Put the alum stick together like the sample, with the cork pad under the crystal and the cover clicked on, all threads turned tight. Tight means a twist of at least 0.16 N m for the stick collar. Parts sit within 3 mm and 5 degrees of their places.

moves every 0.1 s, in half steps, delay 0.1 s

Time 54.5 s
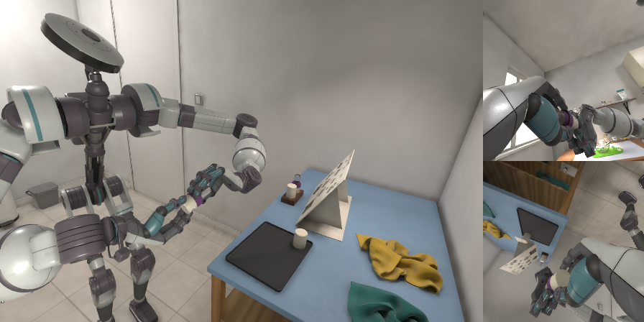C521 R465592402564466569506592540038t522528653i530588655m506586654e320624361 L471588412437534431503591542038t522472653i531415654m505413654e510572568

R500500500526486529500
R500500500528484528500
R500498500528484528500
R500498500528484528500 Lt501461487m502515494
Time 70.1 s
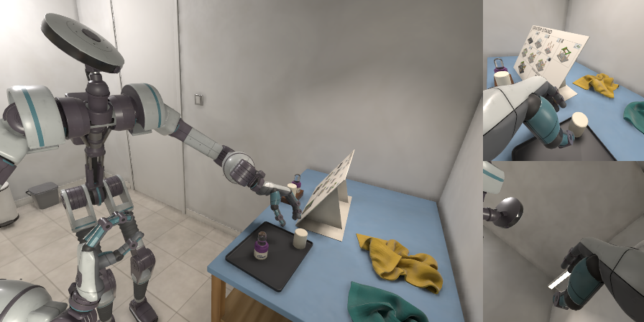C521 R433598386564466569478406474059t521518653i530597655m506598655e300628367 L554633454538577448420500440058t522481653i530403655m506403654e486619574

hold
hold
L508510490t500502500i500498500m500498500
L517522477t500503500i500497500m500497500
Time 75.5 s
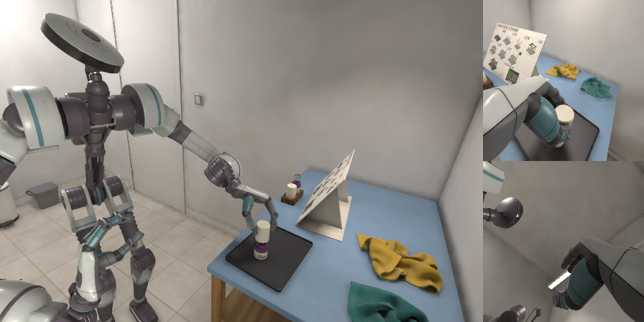C521 R433598386564466569478406474059t521518653i530597655m506598655e300628367 L525627427521576438405500468039t521471653i530413654m506412654e487624561

L500518500
L500516500t505465489
L500510500
hold
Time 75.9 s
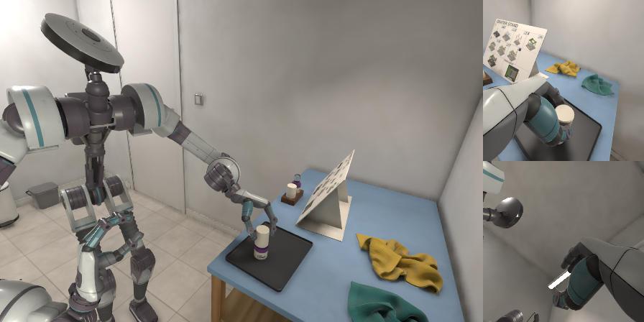C521 R433598386564466569478406474059t521518653i530597655m506598655e300628367 L525632427521576438405500468039t522471653i530413654m506412654e485626562

hold
hold
L500504500t503463488i499525493
L500510500
L500516498
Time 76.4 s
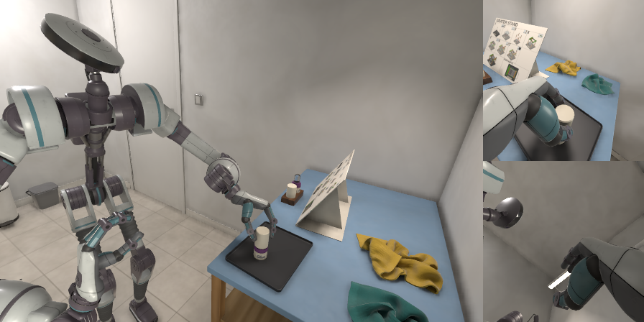C521 R433598386564466569478406474059t521518653i530597655m506598655e300628367 L525633427521576438405500468039t522471653i530413654m506412654e485626562

L500518498
L501522498
L501528498
L501530498e499502504
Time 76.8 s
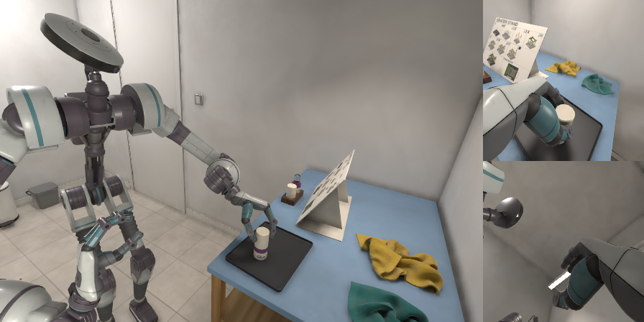C521 R433598386564466569478406474059t521518653i530597655m506598655e300628367 L525634427521575438405500468039t523471653i530413654m506412654e484627562

L501534498
L501534496503500503500
L501530496
L501520496
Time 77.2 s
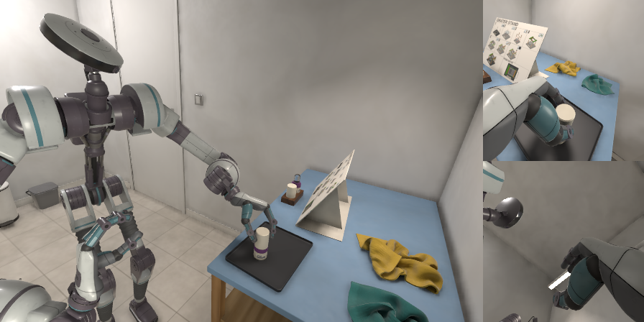C521 R433598386564466569478406474059t521518653i530597655m506598655e300628367 L525634427522575438405501469038t525471653i531413654m506412653e485626563

L501506498
L501494498
L500486498
L500486498
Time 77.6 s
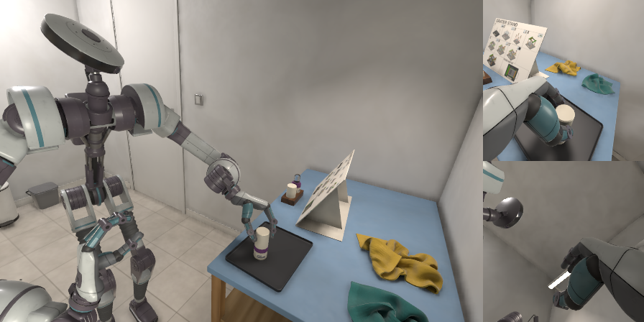C521 R433599386564466569478406474059t521518653i530597655m506598655e300628367 L525633427521576439405500469039t523471653i530413655m506412654e485626562

hold
hold
hold
Lt504463488i499526492
L500502500
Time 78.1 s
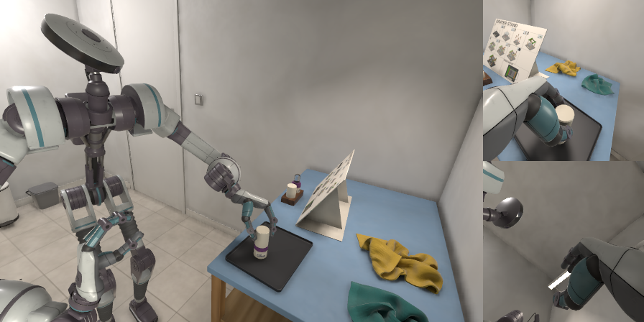C521 R433598386564466569478406474059t521518653i530597655m506598655e300628367 L525632427520576438405500469039t522471653i530413655m506412654e485626561

L499508502
L499512502
L500514500
L500510500
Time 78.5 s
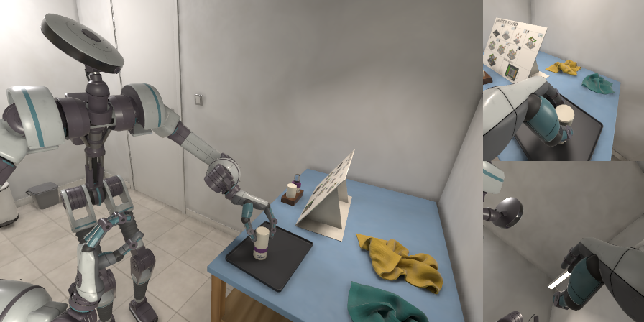C521 R433598386564466569478406474059t521518653i530597655m506598655e300628367 L525633427520576438405500469039t523471653i529413654m506412654e485627562

hold
L500508500
hold
hold
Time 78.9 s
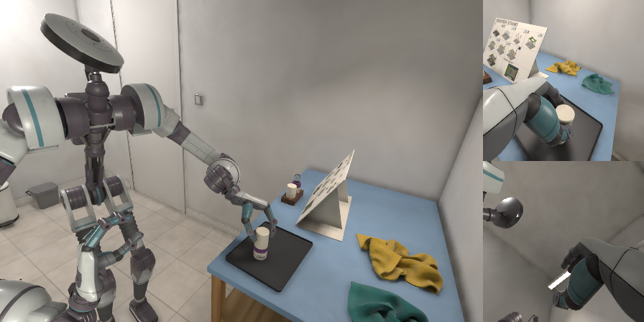C521 R433598386564466569478406474059t521518653i530597655m506598655e300628367 L524633427521576438405500469039t523472653i530413654m506412654e485627562

L500500500500500500500
hold
L502502500
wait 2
Lt504462487
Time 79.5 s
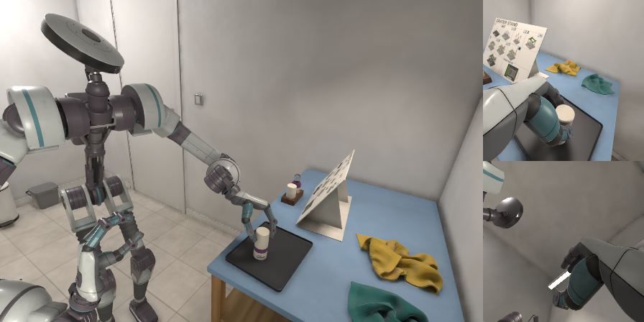C521 R433598386564466569478406474059t521518653i530597655m506598655e300628367 L525633427521576438405501469039t523472653i529413654m506412654e485627562

L500500500
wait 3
Lt503468490i500522494m500511497
Lt501486497i500509498m500505499
Lt500501500i499500500m501500500
Li500499500m500499500
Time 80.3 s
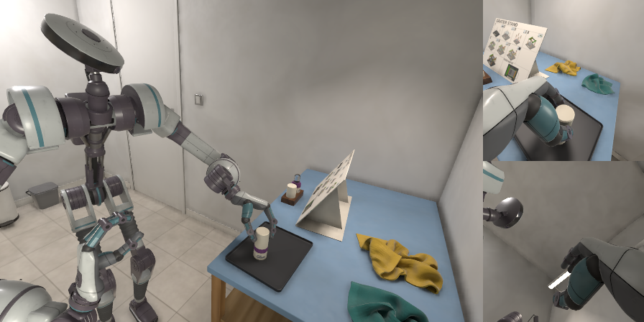C521 R433598386564466569478406474059t521518653i530597655m506598655e300628367 L525633427521576438405501469040t523473653i530412655m505412654e485627562

Li500499500m500499500
Lt500499500i500499500m500499500
Lt500501500i500498500m500498500
Lt500506500i500494500m500494500
Lt499510500i500491500m500491500
Lm500492500
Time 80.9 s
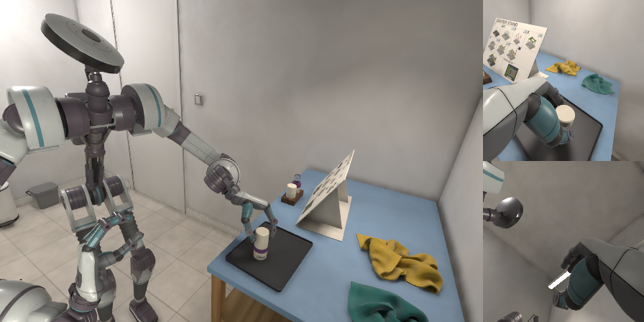C521 R433598386564466569478406474059t521518653i530597655m506598655e300628367 L525633427521576438405500469048t523476653i530408655m506408654e485627562

Lt499504500m500496500
hold
hold
L498494507t499499500
L494484518
